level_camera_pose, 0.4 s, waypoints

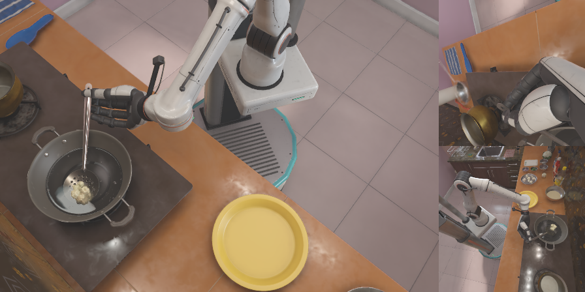R -295 864 611, -99 5 15, 12 87 48, 0, tips 21 57 176, 29 76 179, 5 76 177, -18 75 173, -39 74 155. Camera 1122, 6 88 47, 100 -6 0
R426716403401505515512587548000t500500500i500500500m500500500r500500500l500500500

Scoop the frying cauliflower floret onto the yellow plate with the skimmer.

R426716405401506514512591541000t503525490i499485494m500494497r501496498
